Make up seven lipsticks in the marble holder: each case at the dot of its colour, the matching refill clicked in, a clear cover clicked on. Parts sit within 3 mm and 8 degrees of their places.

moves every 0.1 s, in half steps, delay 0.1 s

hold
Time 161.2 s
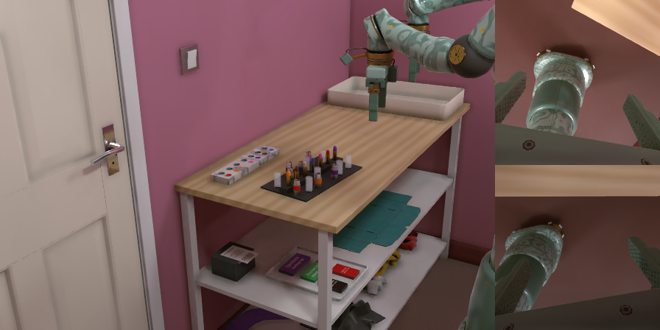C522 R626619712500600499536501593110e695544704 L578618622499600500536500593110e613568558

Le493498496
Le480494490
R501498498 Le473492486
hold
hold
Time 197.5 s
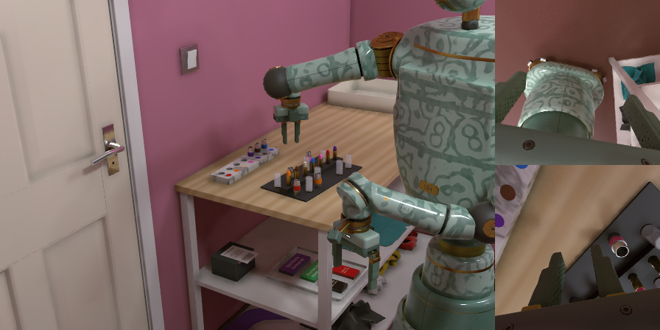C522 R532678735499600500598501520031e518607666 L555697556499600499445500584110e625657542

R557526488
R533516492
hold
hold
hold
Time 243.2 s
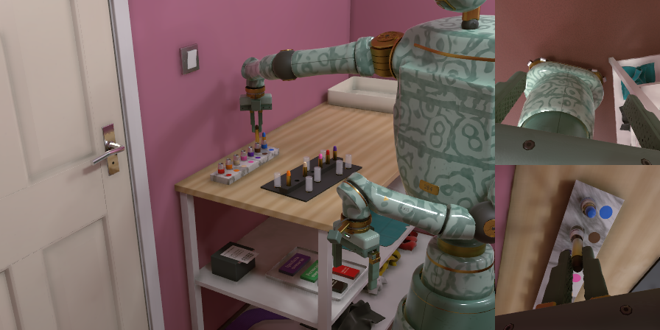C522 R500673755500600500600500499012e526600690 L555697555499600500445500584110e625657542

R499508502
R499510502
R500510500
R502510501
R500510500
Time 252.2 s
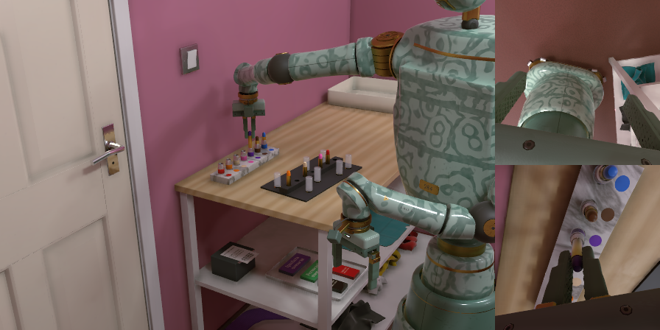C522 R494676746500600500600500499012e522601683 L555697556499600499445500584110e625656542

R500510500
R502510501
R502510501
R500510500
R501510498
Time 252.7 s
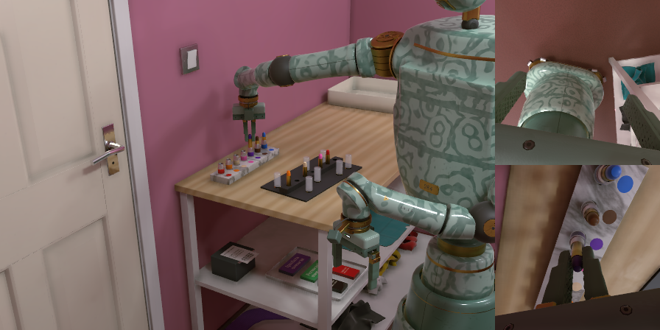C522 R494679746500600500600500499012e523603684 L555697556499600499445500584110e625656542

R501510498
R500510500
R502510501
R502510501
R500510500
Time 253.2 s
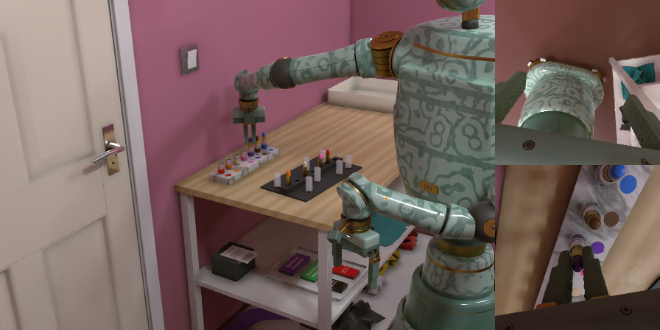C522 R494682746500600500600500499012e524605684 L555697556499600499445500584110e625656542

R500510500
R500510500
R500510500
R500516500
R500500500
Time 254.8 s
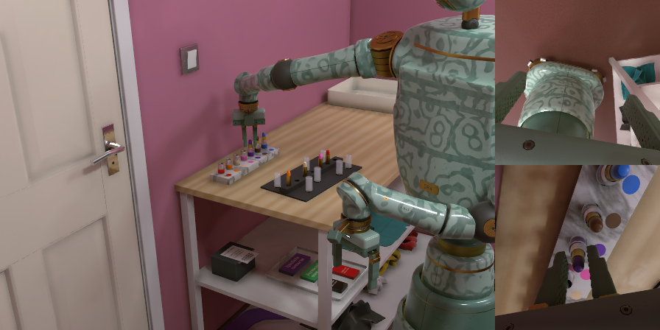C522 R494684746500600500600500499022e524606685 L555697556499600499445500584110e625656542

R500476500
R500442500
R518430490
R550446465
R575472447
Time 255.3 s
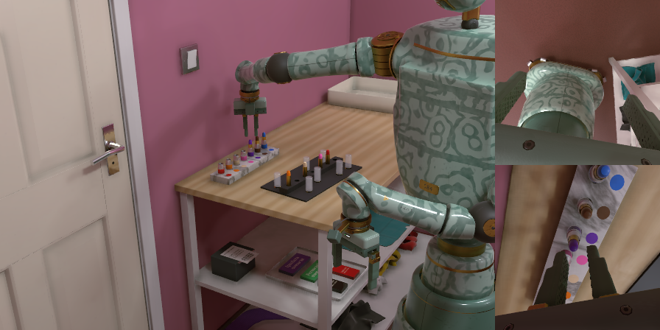C522 R497672745500600500600500499022e521600681 L555697556499600499445500584110e625656542

R591492441
R598504443498500499500
R604508446
R604510449
R605510452
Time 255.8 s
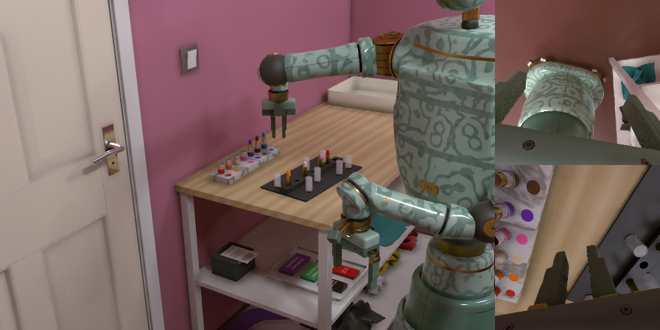C522 R521671730499600500600501499022e515597662 L555697556499600499445500584110e625656542

R604512454
R604518454
R596524458
R579528464
R553524474
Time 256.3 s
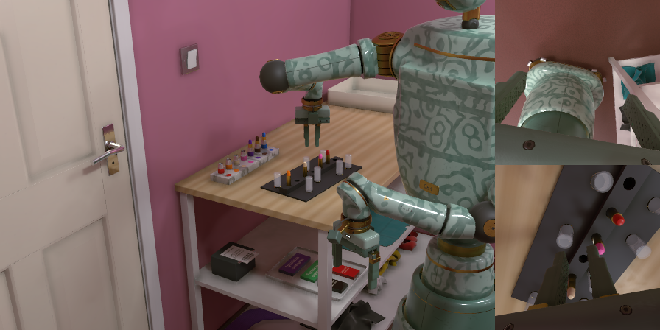C522 R548676718499600500600501499022e515600657 L555697556499600499445500584110e625656542

R526514488
hold
hold
hold
R500516500
R500534500
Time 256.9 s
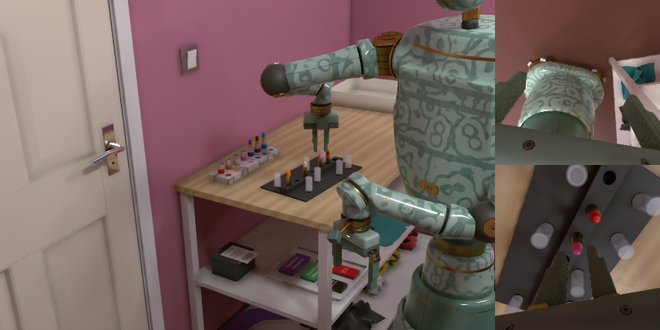C522 R552679716500600500600500499022e516603658 L555697556499600499445500584110e625656542

R500540500
R500534500
R500518500
hold
hold
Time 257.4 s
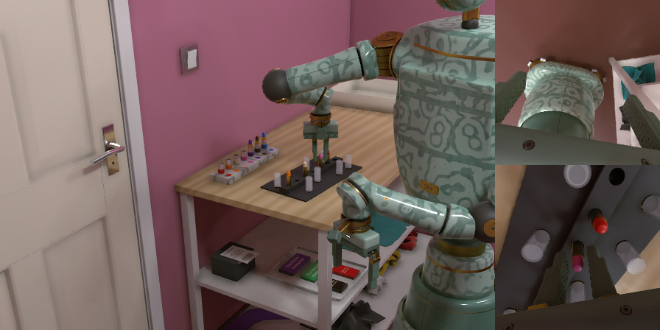C522 R552687716500600500600500499022e517607658 L555697556499600499445500584110e625656542

R503500499500500500477
hold
hold
hold
hold
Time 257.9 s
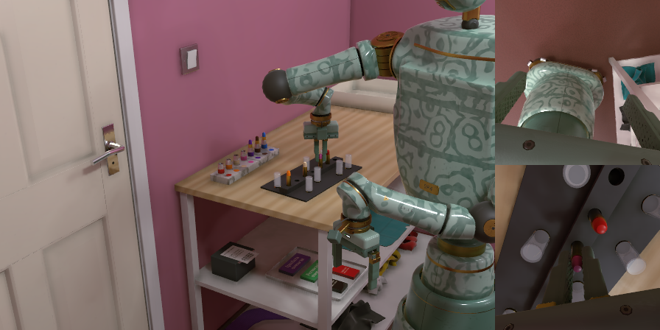C522 R552687716500600500600500499012e517607658 L555697556499600499445500584110e625656542

hold
R500464500
R496428502
R478416505e490456486
R457424513
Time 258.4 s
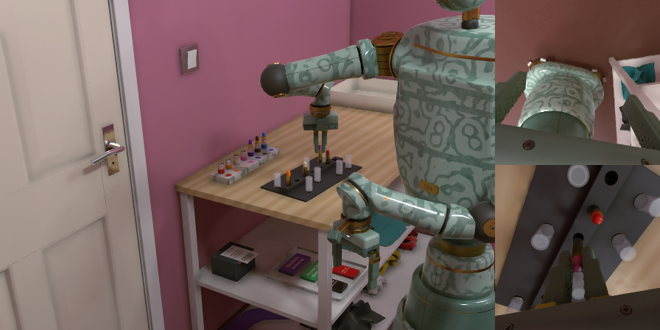C522 R552677716500600500600500499012e516603658 L555697556499600499445500584110e625656542

R431448524
R413472531
R405490533
R403500532
R402504533
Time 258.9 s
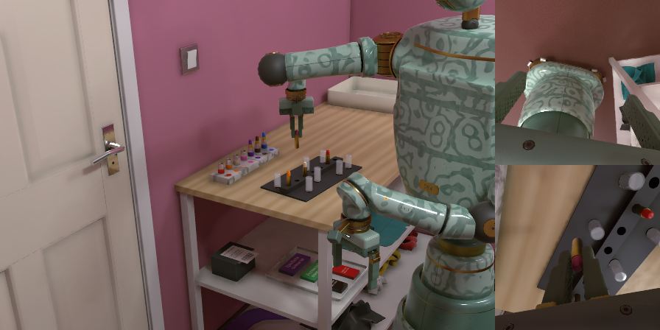C522 R531668723500600500600500499012e514594655 L555697556499600499445500584110e625657542

R404506535
R404506535
R402506533
R403510532
R406514531
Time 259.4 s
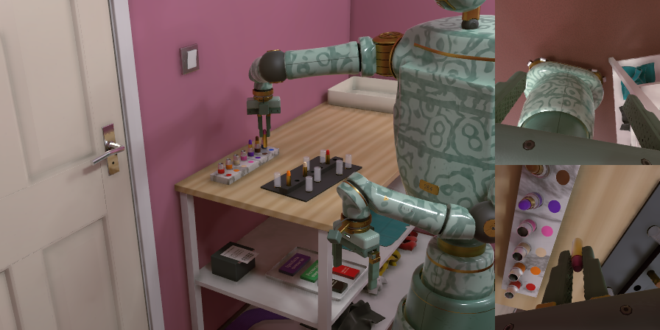C522 R504670732501600499600499499012e515594663 L555697556499600500445500584110e625657542

R419516528
R440516522
R467508512
hold
hold
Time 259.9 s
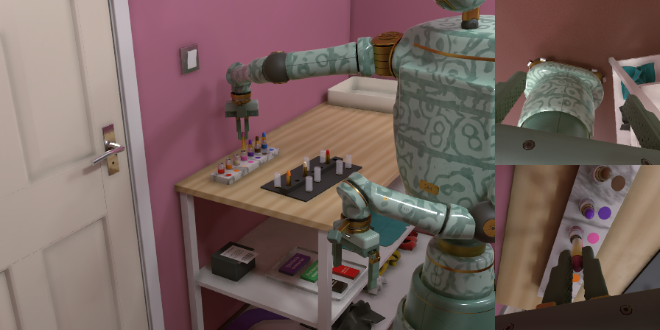C522 R488673737500600500600500499012e518598675 L555697556499600499445500584110e625657542

hold
R500502500
R499506502
R499508502
R500510500
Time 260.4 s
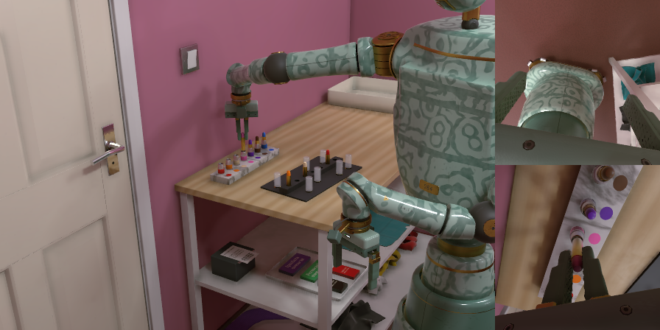C522 R488674737500600500600500499012e519598675 L555697556499600499445500584110e625657542

R500510500
R500510500
R502510501
R502510501
R500510500
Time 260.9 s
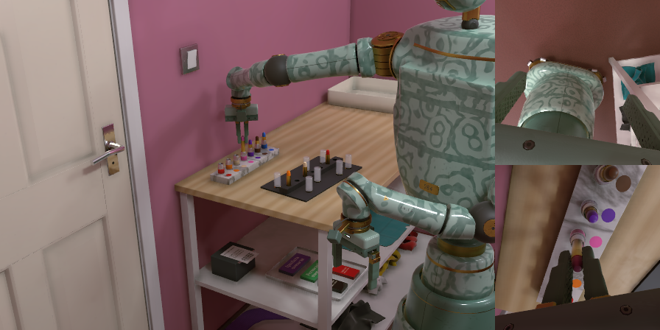C522 R488677737500600500600500499012e519600676 L555697556499600499445500584110e625657542

R500510500
R500510500
R500510500
R501510498
R501510498
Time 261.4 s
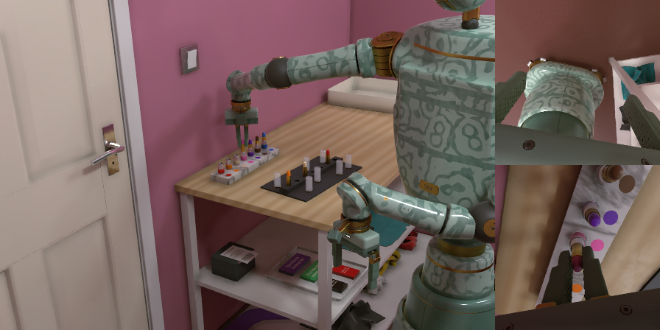C522 R488680737500600500600500499012e520602677 L555697556499600499445500584110e625657542

R500510500
R502510501
R502510501
R500510500
R500510500
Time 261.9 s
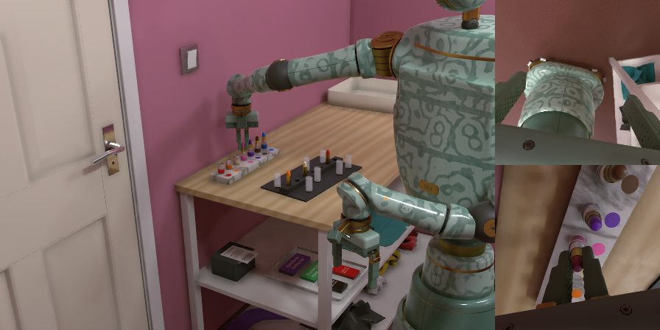C522 R488683737500600499600500499012e521604678 L555697556499600499445500584110e625657542

R500510500
R500514500
R500500500
hold
hold
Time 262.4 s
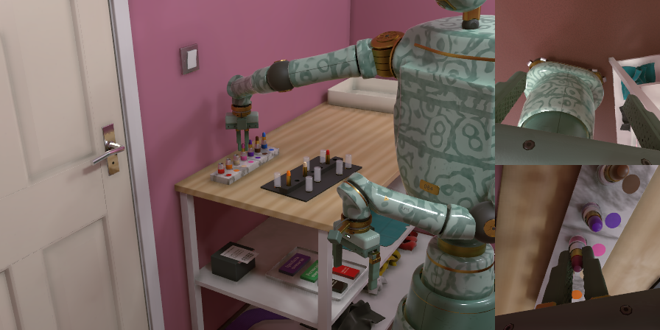C522 R488684737500600499600500499012e521605678 L555697556499600499445500584110e625657541

hold
hold
hold
R500498500501500498510
hold
R500496500
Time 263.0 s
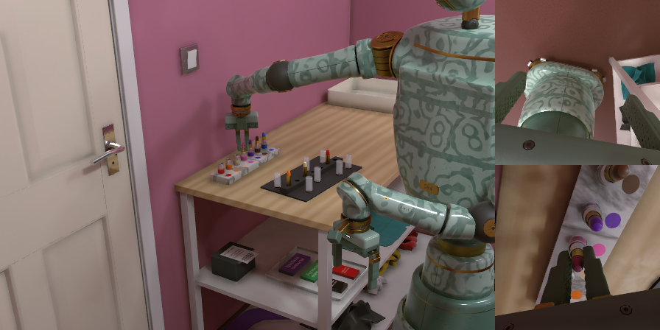C522 R488684737501600500600499499022e521605678 L555697556499600499445500584110e625657542

R500486500
R503456499
R508428495
R527424479
R551442463
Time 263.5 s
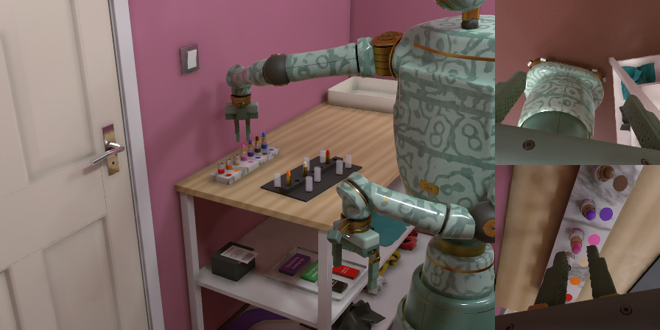C522 R489673737500600500600500499022e519600675 L555697556499600499445500584110e625657542

R572476448
R584508439
R588522434
R590524431
R590524431
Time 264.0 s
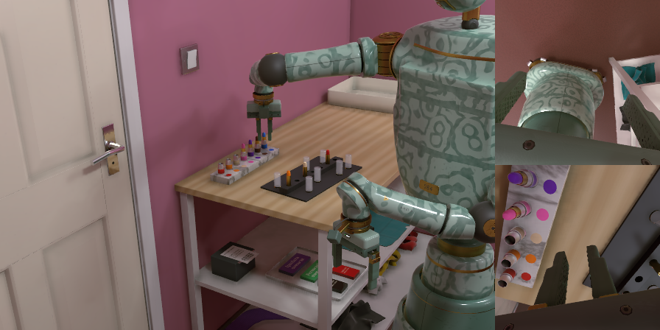C522 R509671722499600501600501499022e514595654 L555697556499600499445500584110e625657542

R591524432
R591524432
R588524434
R576522441
R562516453
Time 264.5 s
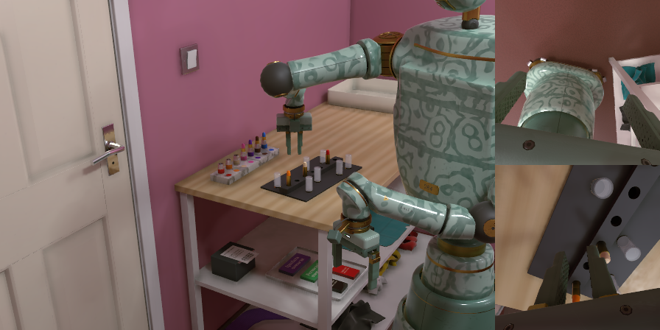C522 R532677704500600501600500499022e516597639 L555697556499600499445500584110e625657542

R536508473
hold
R503502499
hold
hold
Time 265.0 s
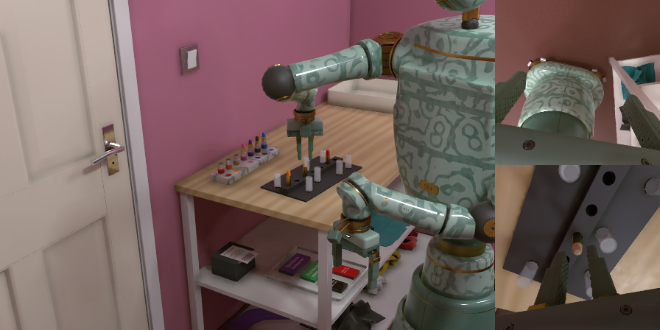C522 R538679699500600500600500499022e516599635 L555697556499600499445500584110e625657542

hold
R500518500
R498536499
R498540499
R501532498
R503518499
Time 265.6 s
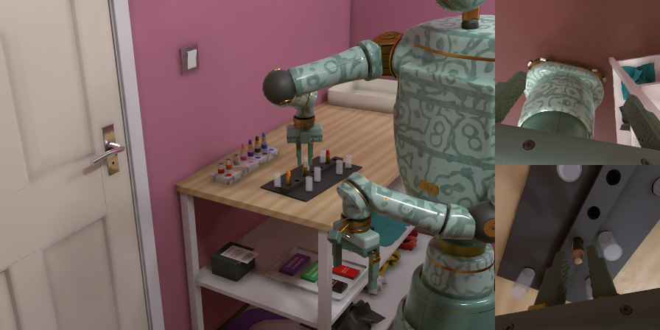C522 R538685699501600500600499499022e517602636 L555697556499600499445500584110e625657542

R502506501
hold
R500498500500500500477
hold
hold
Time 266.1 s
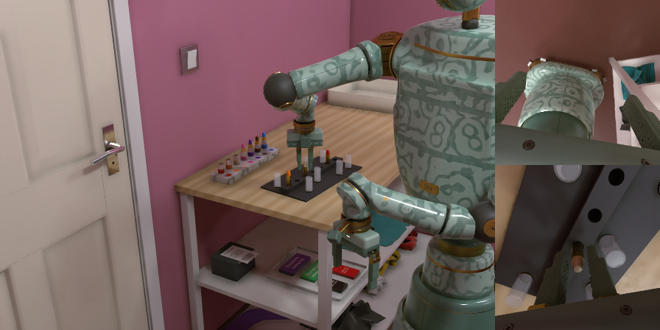C522 R538687699501600500600499499017e517604636 L555697556499600499445500584110e625657542

hold
hold
hold
R500460500
R496422502
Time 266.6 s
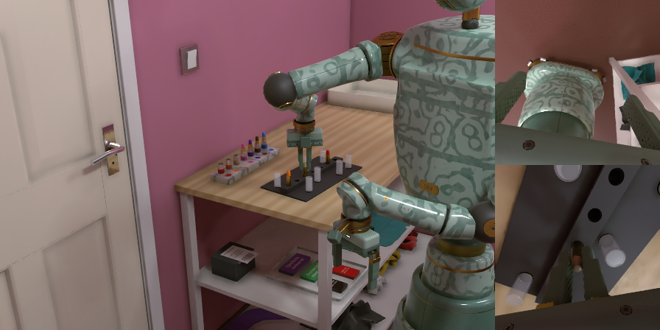C522 R538687699501600500600499499012e517604636 L555697556499600499445500584110e625657542

R479412511
R454424521
R427456535
R408486547e495494527
R400500551
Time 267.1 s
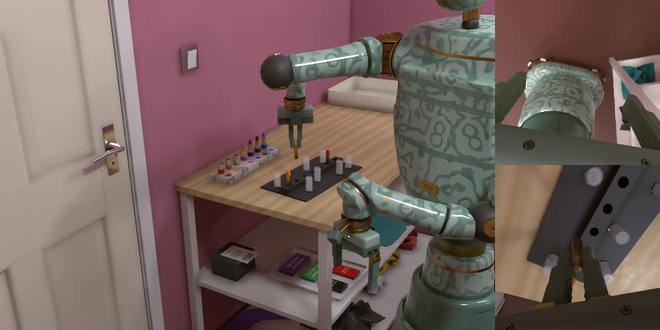C522 R528669703501600500600499499012e515591636 L555697555499600500445500584110e625656542

R399504550
R399506550
R399506550
R399508553
R404510553
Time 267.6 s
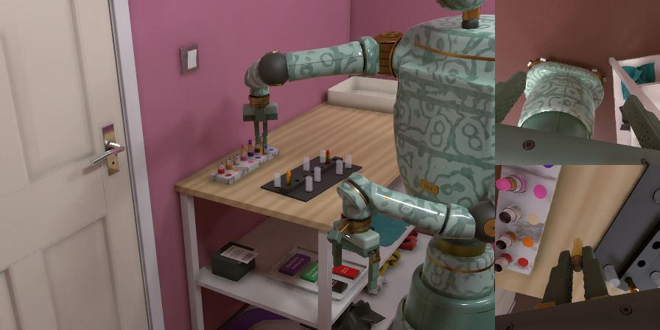C522 R501670717502600500600498499012e514593650 L555697556499600500445500584110e625656541

R417512550
R437514541
R464508525
hold
hold
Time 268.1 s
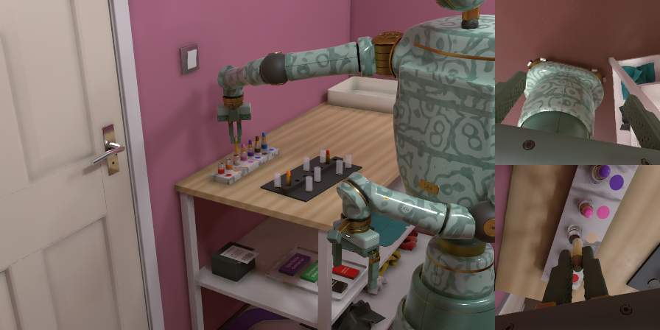C522 R482673728501600500600499499012e517597668 L555697556499600499445500584110e625656541

hold
hold
R502500501
hold
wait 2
R502502501
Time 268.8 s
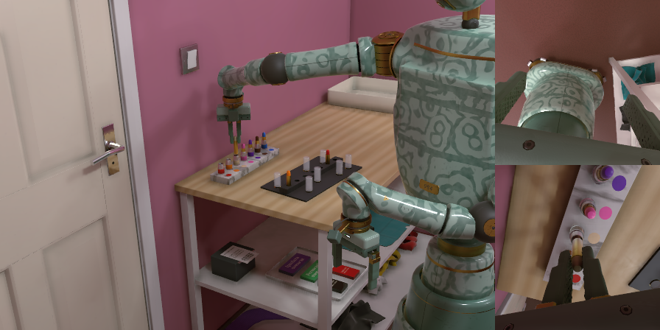C522 R482673728501600500600499499012e517597668 L555697556499600499445500584110e625656541

R502506501
R500508500
R500510500
R500510500
R502510501
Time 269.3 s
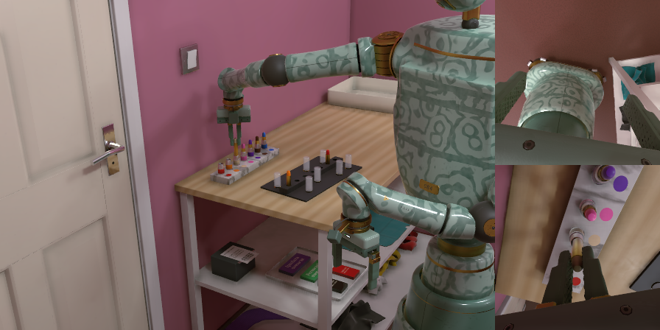C522 R482675728501600500600499499012e517599669 L555697556499600499445500584110e625656541

R502510501
R500510500
R500510500
R500510500
R500510500
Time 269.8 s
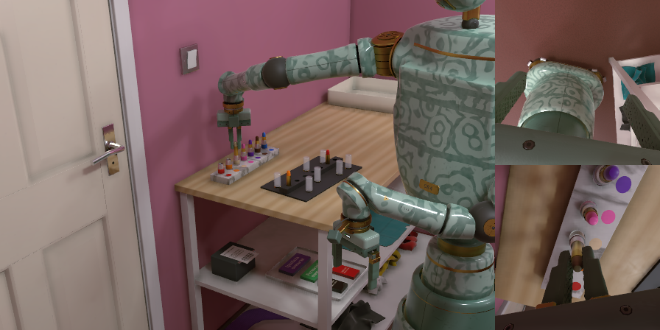C522 R482678728501600500600499499012e518601670 L555697556499600499445500584110e625656541

R500510500
R502510501
R503510499
R501510498
R500510500
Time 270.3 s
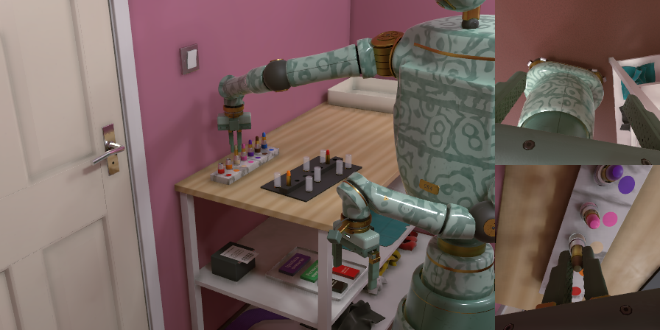C522 R482682728501600500600499499012e518603671 L555697556499600499445500584110e625656541

R500510500
R502510501
R502510501
R502512501
R500500500
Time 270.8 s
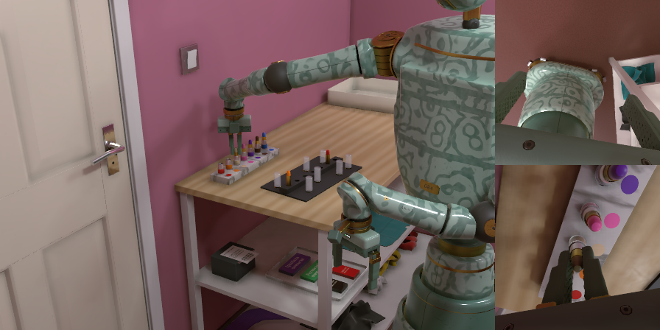C522 R482683728500600500600500499012e519604672 L555697555499600500445500584110e625656541

hold
hold
hold
hold
hold
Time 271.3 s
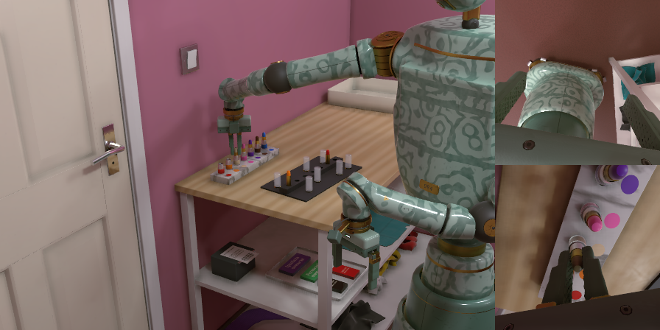C522 R482684728501600500600499499012e519604671 L555697556499600499445500584110e625656541

R502498501502500501510
hold
R500494500
R500488500
R503458499
R509430494
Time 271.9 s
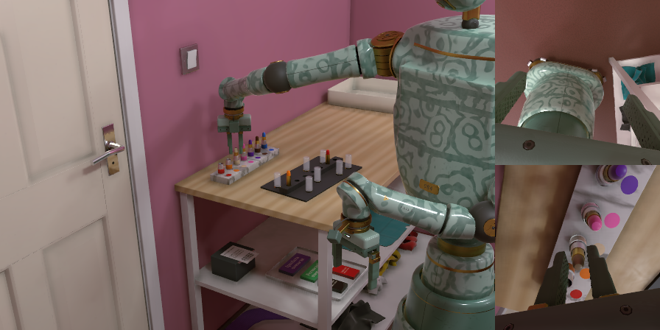C522 R482682728500600501600500499022e518604670 L555697556499600499445500584110e625656541

R530430478
R553450460
R567482440498500499500
R573508427
R574520421
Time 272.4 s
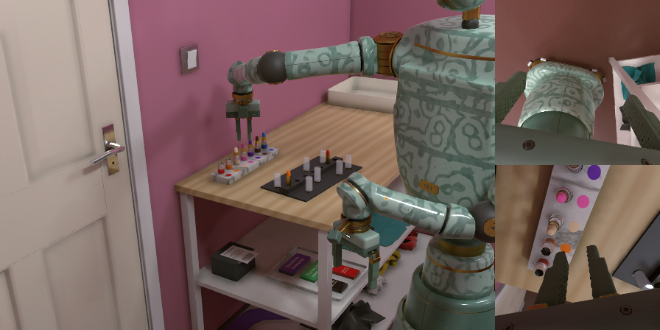C522 R491669721499600501600501499022e514593655 L555697556499600499445500584110e625656541

R572520418
R570520416
R570522416
R570522416
R569522418
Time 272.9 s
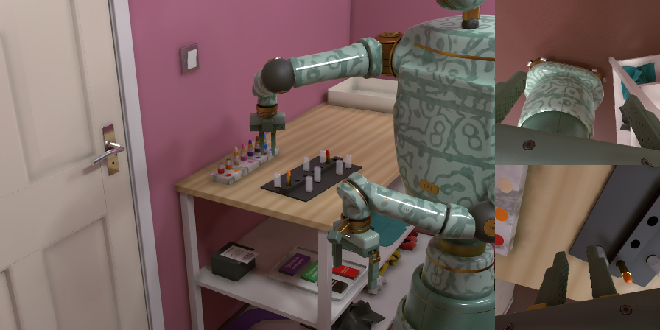C522 R510674699499600501600501499022e517594631 L555697556499600499445500584110e625656541

R560518429
R548514445
R529508468
hold
R501502498
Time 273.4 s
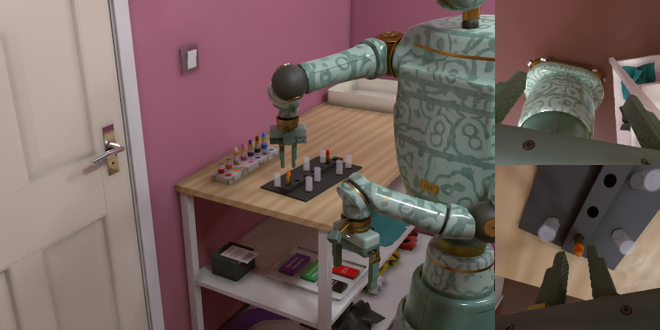C522 R524678683499600501600501499022e522594617 L555697555499600499445500584110e625656541

hold
hold
hold
R500498500
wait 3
R499518497
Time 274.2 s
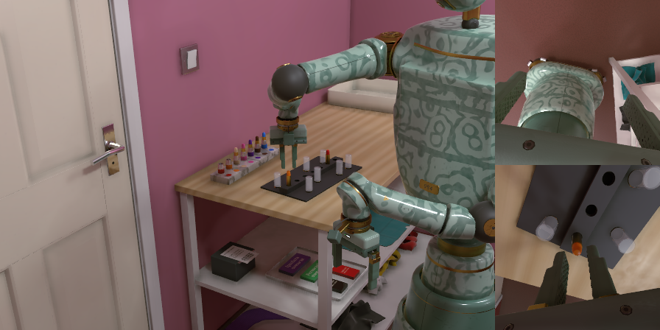C522 R524678682500600500600500499022e522594617 L555697556499600499445500584110e625656541

R499536497
R500540500
R502534501
R500518500
R500506500
